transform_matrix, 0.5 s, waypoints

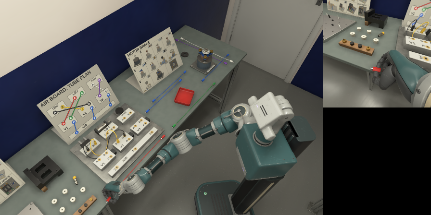R 755 43 815, 35 36 -87, 71 -70 0, 2, tips 18 32 108, 19 54 106, 6 45 63, -10 42 56, -22 42 51. Base. Camera 532 471 2100, -7 -61 -79, -99 12 0
matrix: 0.610 0.711 0.349 0.755 0.615 -0.703 0.357 0.043 0.499 -0.003 -0.866 0.815; gripper: 0.002; thumb: 0.018 0.032 0.108; index: 0.019 0.054 0.106; middle: 0.006 0.045 0.063; ring: -0.010 0.042 0.056; little: -0.022 0.042 0.051
base: 0.000 0.000 0.000

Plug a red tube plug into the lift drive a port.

matrix: 0.613 0.708 0.350 0.757 0.614 -0.706 0.354 0.038 0.498 -0.002 -0.867 0.838; gripper: 0.000; thumb: 0.019 0.049 0.099; index: 0.022 0.045 0.101; ring: -0.011 0.042 0.056
base: 0.000 0.000 -0.002
